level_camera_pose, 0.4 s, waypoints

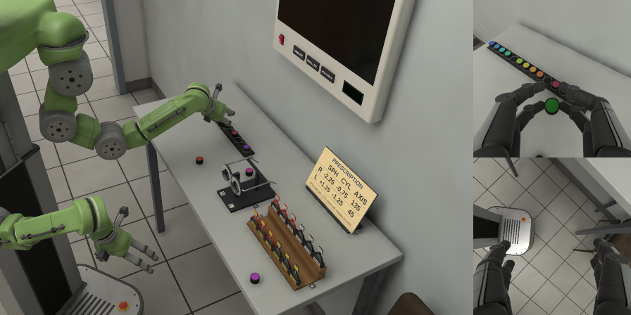R -267 995 755, 17 95 26, 95 -9 -31, 126, tips 18 -74 147, 18 74 147, -18 74 147, -18 -74 147. L -23 957 1376, 33 72 61, 88 0 -48, 19, tips 18 17 146, 18 -18 146, -18 -19 147, -18 20 147. Base. Camera 1100, 2 64 77, 100 -3 0
R433749439517595526595491469126t500500500i500500500m500500500r500500500 L494739594533572561588500452019t500500500i500500500m500500500r500500500 B500500500

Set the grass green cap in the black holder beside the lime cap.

L490745618523569568595500468019m500508497r500491497
